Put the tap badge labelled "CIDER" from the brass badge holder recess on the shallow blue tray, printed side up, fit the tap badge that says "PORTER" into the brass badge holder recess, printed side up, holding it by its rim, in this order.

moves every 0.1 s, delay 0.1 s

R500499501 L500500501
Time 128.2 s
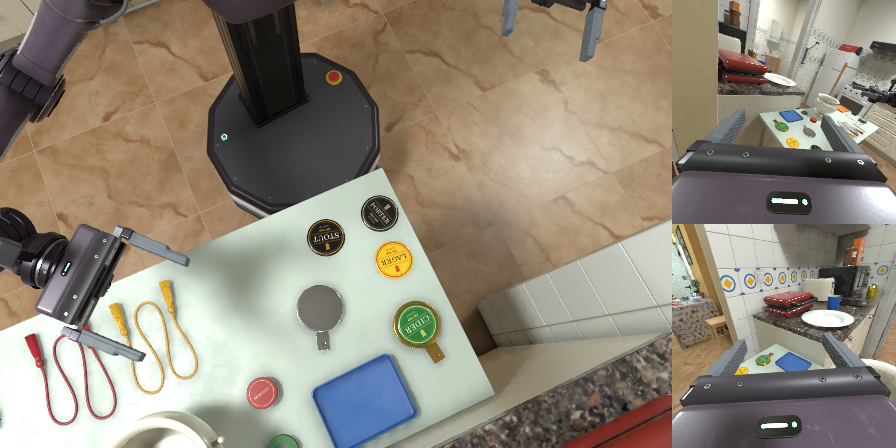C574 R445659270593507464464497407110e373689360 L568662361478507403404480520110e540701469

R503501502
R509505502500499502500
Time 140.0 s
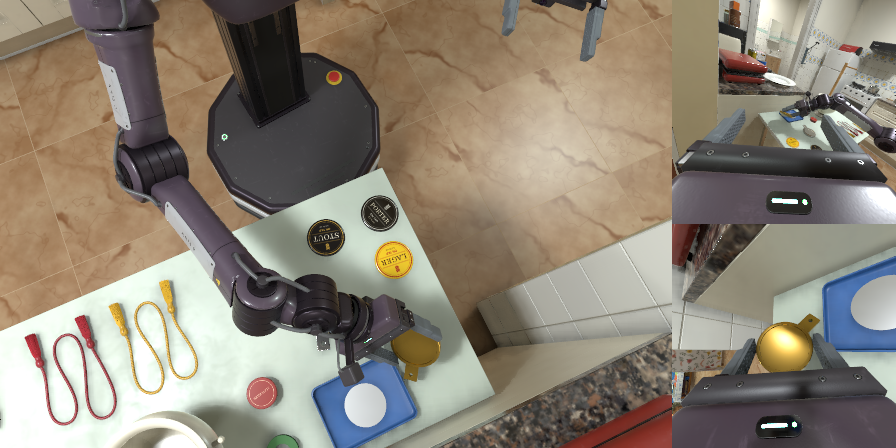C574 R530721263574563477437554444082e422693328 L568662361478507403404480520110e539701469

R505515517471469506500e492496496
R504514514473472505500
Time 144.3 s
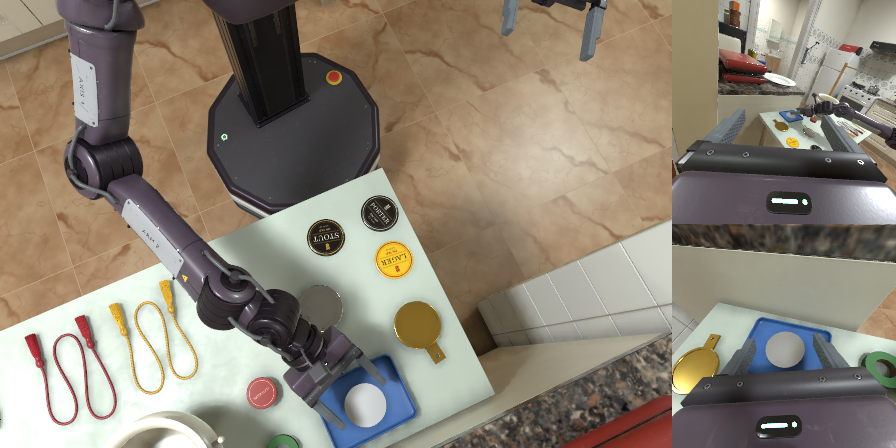C574 R508726238560556443431500427083e408691328 L568662361478507403404480520110e540701469

R505515496
R502512500
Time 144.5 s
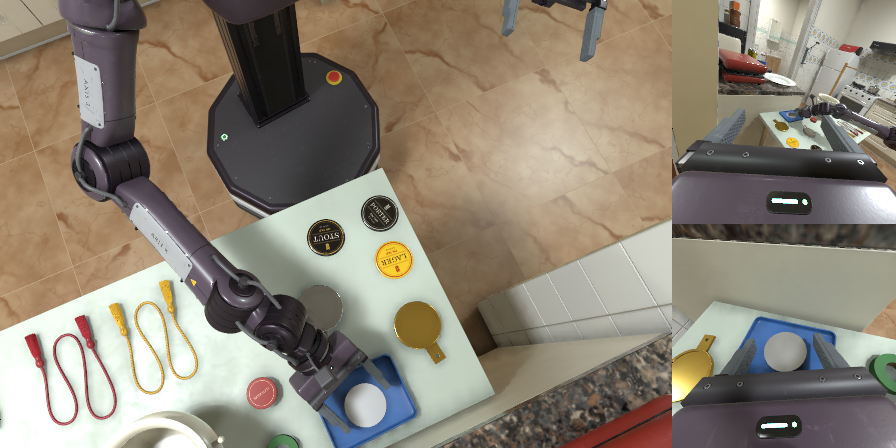C574 R509730237560556442431500428083e410692328 L568662361478507403404480520110e540701469

R500508501
R499506501
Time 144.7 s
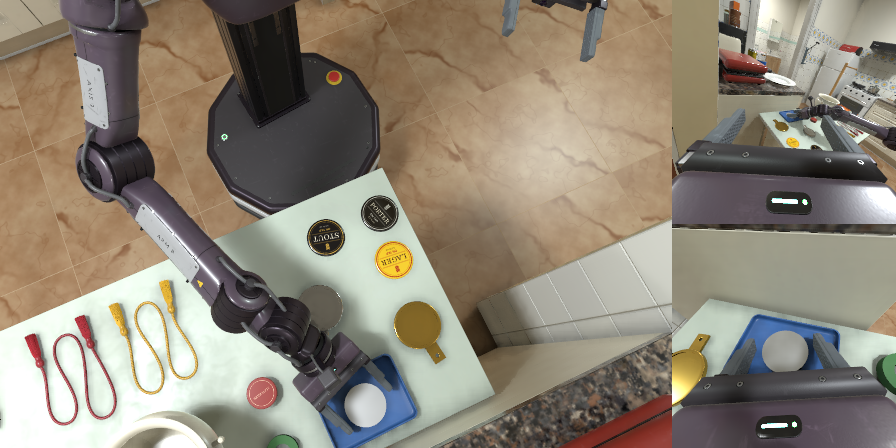C574 R510733236560556442431500428083e411692328 L568662361478507403404480520110e540701469

hold
hold
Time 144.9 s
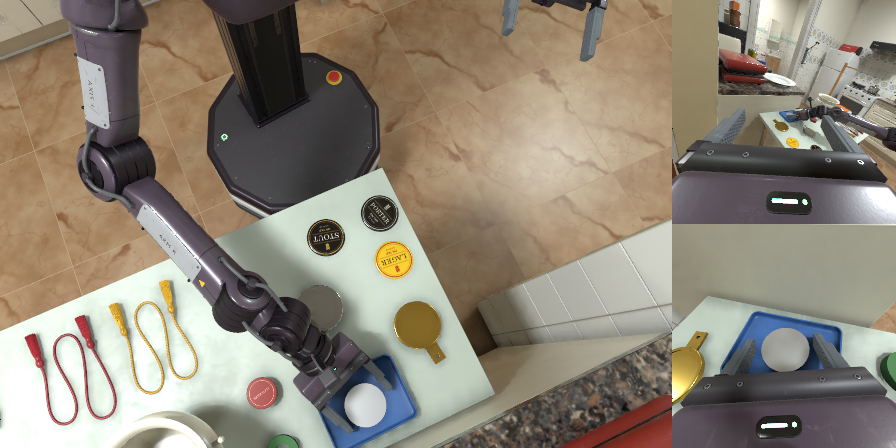C574 R510733236560555442431500428083e411692328 L568662361478507403404480520110e540701469

R499501501500500500483
hold
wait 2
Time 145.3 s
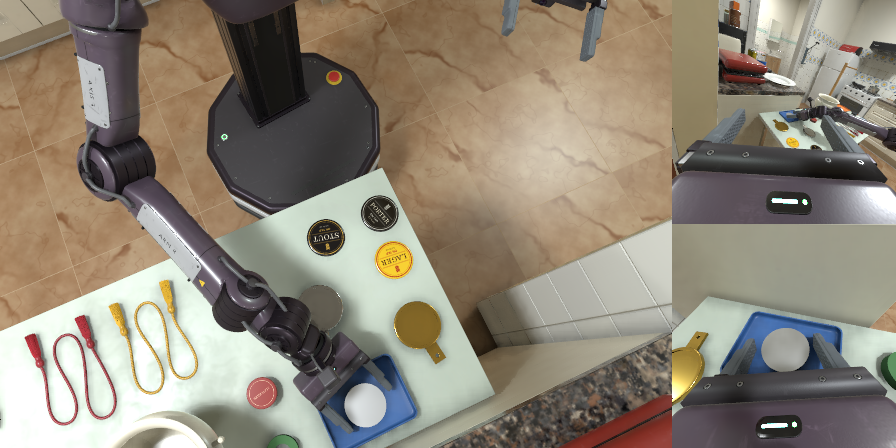C574 R510733236560555442431500428083e411692328 L568662361478507403404480520110e540701469

hold
hold
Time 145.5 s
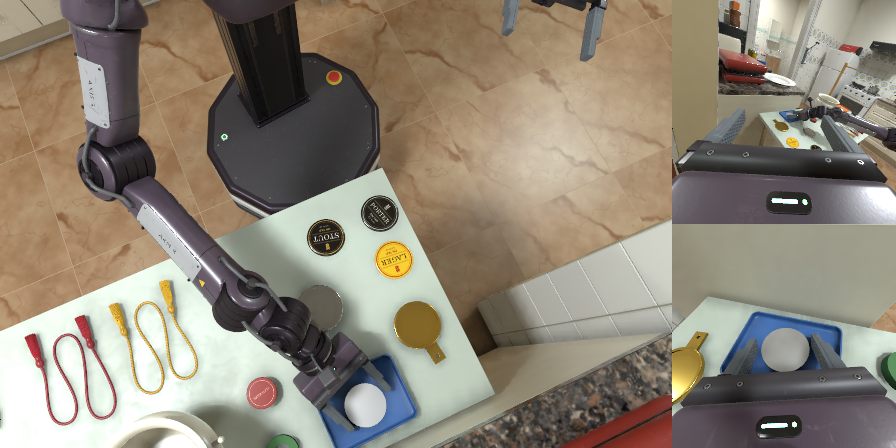C574 R510733236560555442431500428069e411692328 L568662361478507403404480520110e540701469

hold
hold
R499494501
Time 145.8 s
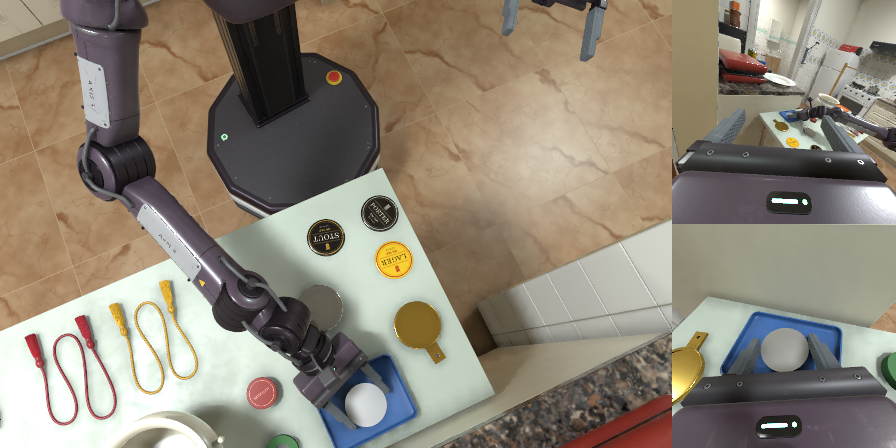C574 R510733236560555442431500428069e411692328 L568662361478507403404480520110e540701469

R498488501503502499500
R498482499510509490500
